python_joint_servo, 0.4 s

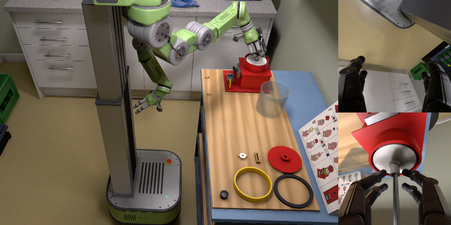R joints -51 38 34 25 -2 -99 8, 587 215 1051, 56 -16 -82, 27 96 0, 33, tips 18 -24 146, 18 24 147, -18 24 147, -18 -24 146. L joints -3 -42 42 26 147 64 -151, -2 257 611, -44 24 -87, -80 -55 25, 126, tips 18 74 147, 18 -74 147, -18 -74 147, -18 74 147. Torso joints 826. Base. Camera 177 -1135 1939, -2 71 -70, 100 4 1
right.servo_j([-0.889, 0.656, 0.586, 0.441, -0.039, -1.722, 0.131])
right.gripper.move(0.033)
right.move_thumb(0.018, -0.024, 0.146)
right.move_index(0.018, 0.024, 0.147)
right.move_middle(-0.018, 0.024, 0.147)
right.move_ring(-0.018, -0.024, 0.146)
left.servo_j([-0.050, -0.735, 0.739, 0.456, 2.567, 1.118, -2.640])
left.gripper.move(0.126)
left.move_thumb(0.018, 0.074, 0.147)
left.move_index(0.018, -0.074, 0.147)
left.move_middle(-0.018, -0.074, 0.147)
left.move_ring(-0.018, 0.074, 0.147)
torso.move(0.826)
base.move(0.000, 0.000, 0.000)

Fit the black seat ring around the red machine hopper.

right.servo_j([-0.921, 0.582, 0.660, 0.475, -0.016, -1.784, 0.167])
left.servo_j([-0.052, -0.736, 0.739, 0.456, 2.568, 1.118, -2.639])
